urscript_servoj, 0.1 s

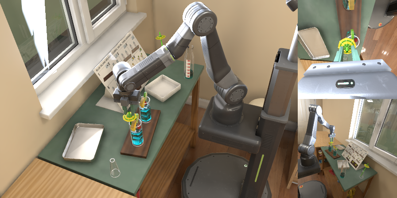R joints -44 31 85 0 64 -57, 451 284 217, -1 0 -100, -98 -18 1, 24. Torso joints 469. Base. Camera -104 1158 1220, 34 -66 -67, -91 -41 -6
servoj([-0.7608, 0.5375, 1.4878, 0.0056, 1.1214, -0.9885])
rq_move(199)
set_torso([0.469])
set_base([0.000, 0.000, 0.0000])

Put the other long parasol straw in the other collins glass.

servoj([-0.7582, 0.5123, 1.4667, 0.0055, 1.1666, -0.9908])
set_base([0.000, 0.000, 0.0003])
